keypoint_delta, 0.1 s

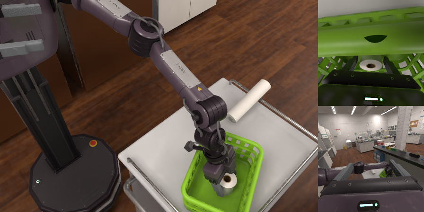R -248 359 486, 96 7 28, 28 1 -96, 110. L 210 859 375, 35 91 -24, 57 0 82, 77. Camera 1818, 0 79 62, 100 0 0

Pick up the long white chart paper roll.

R500500500 L500494501499499499499499499
